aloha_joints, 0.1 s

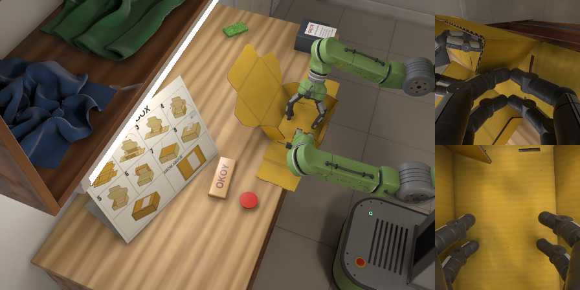R joints -11 0 67 40 66 -123 63, 548 -7 886, 3 40 -92, 100 -7 0, 72, tips 18 -44 146, 18 44 147, -18 44 147, -18 -45 147. L joints 14 -12 68 50 95 -127 -44, 529 113 911, 14 -74 -66, 3 67 -74, 0, tips 18 9 145, 18 -4 146, -18 -6 145, -18 8 145. Torso joints 677. Base. Camera 472 967 1999, 22 -55 -81, -92 -38 0
[0.237, -0.217, 1.180, 0.865, 1.661, -2.219, -0.773, 0.00, 0.018, 0.009, 0.145, 0.018, -0.004, 0.146, -0.018, -0.006, 0.145, -0.018, 0.008, 0.145, -0.190, -0.001, 1.166, 0.695, 1.152, -2.154, 1.100, 0.57, 0.018, -0.044, 0.146, 0.018, 0.044, 0.147, -0.018, 0.044, 0.147, -0.018, -0.045, 0.147, 0.677, 0.000, 0.000, 0.000]

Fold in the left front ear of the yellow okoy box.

[0.174, -0.257, 1.184, 0.895, 1.629, -2.181, -0.757, 0.00, 0.018, 0.007, 0.145, 0.018, -0.002, 0.145, -0.018, -0.005, 0.145, -0.018, 0.006, 0.145, -0.187, -0.014, 1.129, 0.717, 1.128, -2.106, 1.059, 0.57, 0.018, -0.045, 0.146, 0.018, 0.044, 0.147, -0.018, 0.043, 0.148, -0.018, -0.031, 0.148, 0.676, 0.000, 0.000, 0.000]
